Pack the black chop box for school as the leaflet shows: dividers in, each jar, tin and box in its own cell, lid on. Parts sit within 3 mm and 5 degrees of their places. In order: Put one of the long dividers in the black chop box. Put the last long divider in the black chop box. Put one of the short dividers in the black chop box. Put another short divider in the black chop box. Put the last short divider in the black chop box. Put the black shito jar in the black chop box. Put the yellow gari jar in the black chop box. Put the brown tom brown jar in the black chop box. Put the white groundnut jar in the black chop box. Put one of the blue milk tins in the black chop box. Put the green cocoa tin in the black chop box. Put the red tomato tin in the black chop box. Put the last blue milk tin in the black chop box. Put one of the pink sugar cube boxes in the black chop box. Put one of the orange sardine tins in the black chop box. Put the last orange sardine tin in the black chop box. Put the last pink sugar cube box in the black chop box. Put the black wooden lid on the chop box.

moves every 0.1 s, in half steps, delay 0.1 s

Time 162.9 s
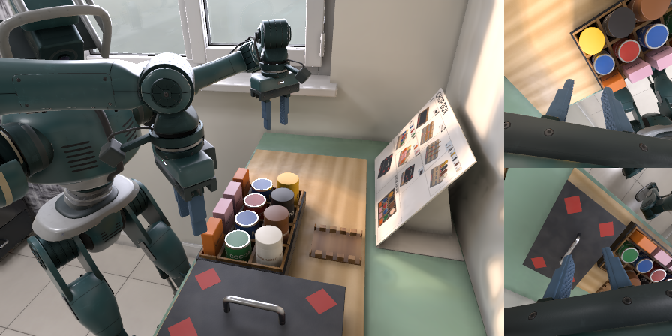C532 R475590352499600501454499589040e401531346 L513595454500600498419498441040e498569522

R570600481499584499500e569574504 L594502560501424499500
R561592484500572500500e561576507 L580504551501434499500
R546570488500552500500e542560507 L558504536501452499500
R529544493500532497500 L537502523501472499500
R513520496500514497500 L518500511503488497500
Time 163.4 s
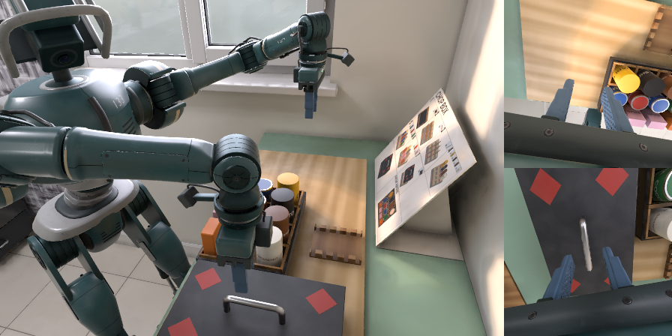C532 R492614346498600501521499598040e418550347 L536595469500600498471498404040e496570525

R501506499500504500500 L506502503501496499500
hold
hold
R502510496499500499500
R503524492497500497500
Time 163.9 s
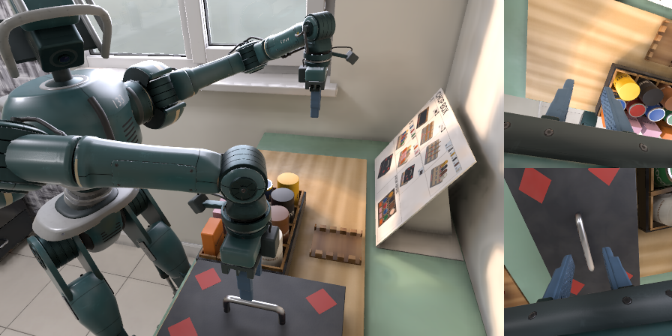C532 R493617346499600501527500596040e419552348 L538595470501600499476499403040e496570525

R502542493
R500552497
R500552500
R500544500
R500530500e503522492
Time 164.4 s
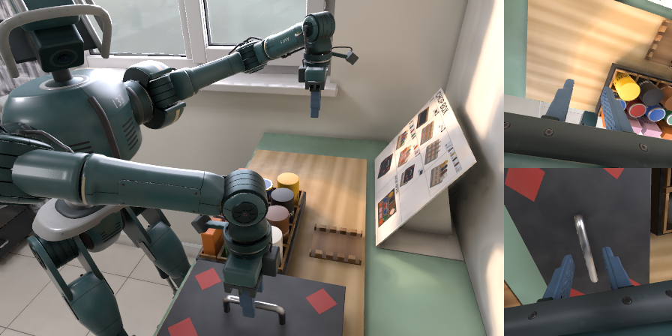C532 R493627345500600500527500596040e420556346 L538595470501600499476499403040e496570525

R500520500500500500460e499520490
hold
hold
hold
hold
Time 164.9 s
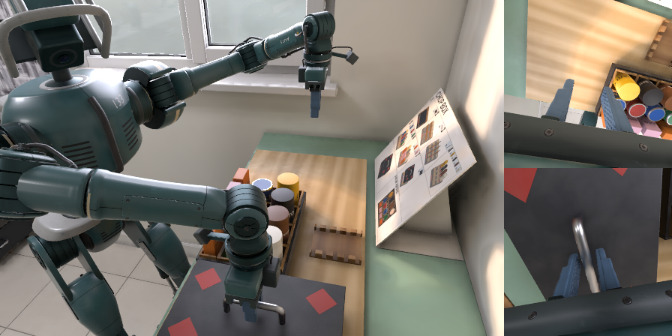C532 R493632345500600500528500596014e420560345 L538595470501600499476499403040e496570525

hold
R500498500
R500488500
R500470500
R500438500 L499498501
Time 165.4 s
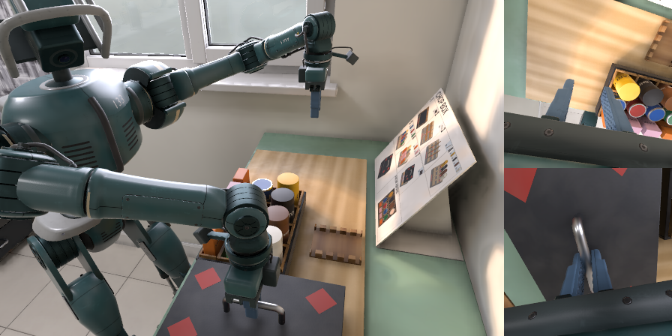C532 R493631345500600500527500596011e420560345 L538596470501600499476499403040e496570525

R500410503
R500394503500498500500
R501394510500494500500
R500404530499482499500
R499416555499468499500
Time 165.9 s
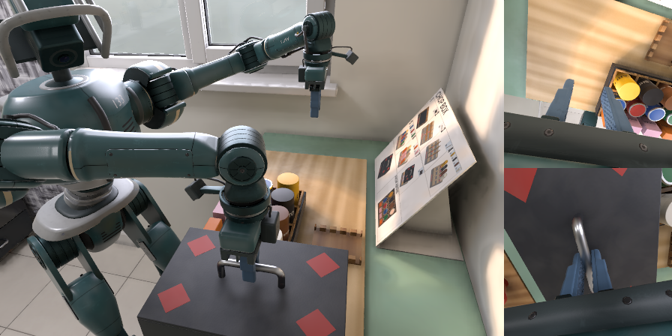C532 R494607346500600500524500597011e419551348 L538595470501600499476499403040e496570525

R500442585500450500500
R502466608501436501500
R503486620500428500500
R502494626500424500500e518488543
R502498626500424500500e522494548
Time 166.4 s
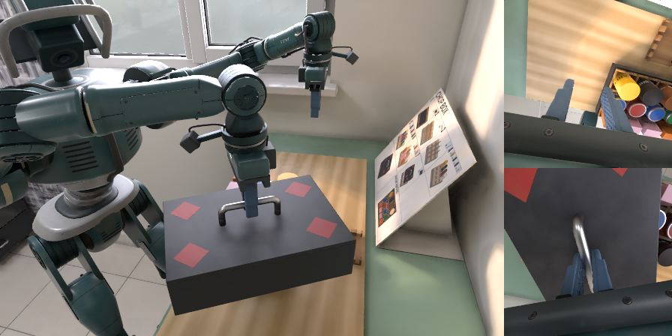C532 R494597372500600499470501595011e420544355 L538595470501600499476499403040e496570525

R502498626501424501500e525500553
R501498625501426501500
R500498623500428500500
R501504613501432499500
R501512598501442499500
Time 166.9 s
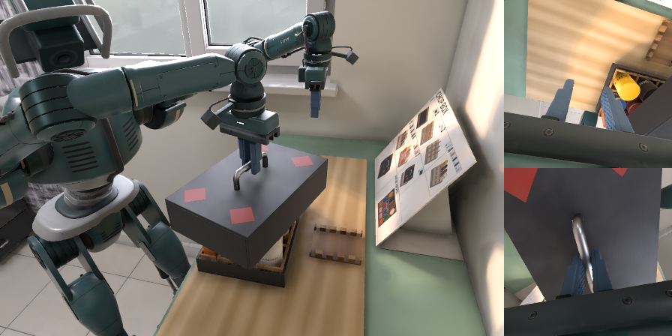C532 R495597405500600499415500553011e427544370 L538595470501600499476499403040e496570525

R502520567500460500500
R500524541500476500500
R501514518501488501500
R500502506
hold
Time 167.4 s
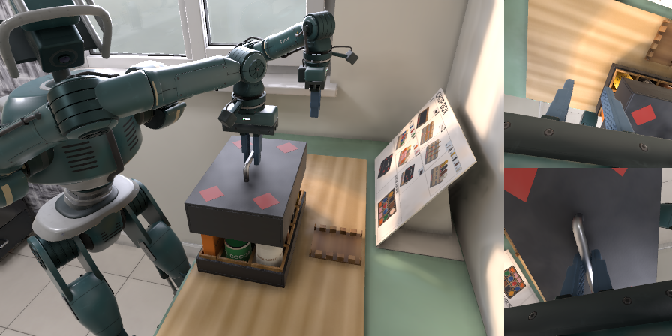C532 R495602419499600500404499527011e432548379 L538595470501600499476499403040e496570525

hold
R501508499
R501522499500500497500
R501542499
R500554500
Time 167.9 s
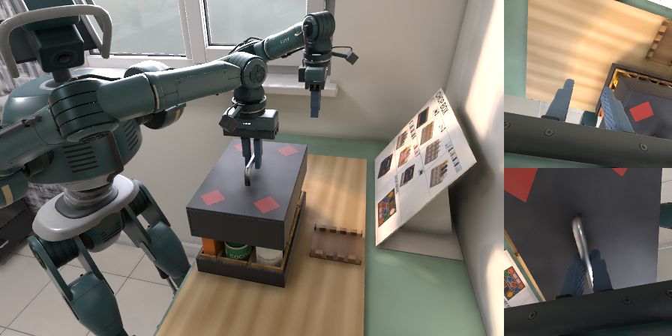C532 R496607419501600500404501527011e432550377 L538595470501600499476499403040e496570525

R500554500
R500544500
R500528500
R500516500
hold
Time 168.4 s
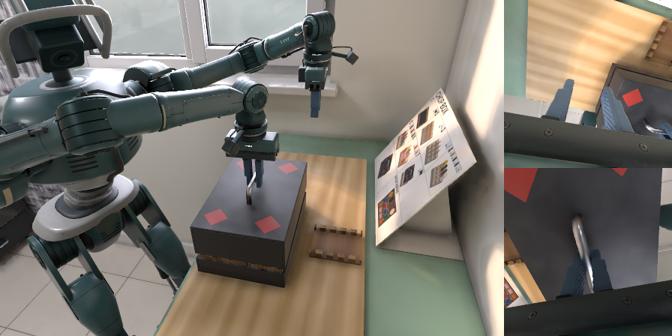C532 R496618419500600500404500527011e434555376 L538595470501600499476499403040e496570525

hold
hold
R500498500
R499502499
R499504499499500501500
R500504500
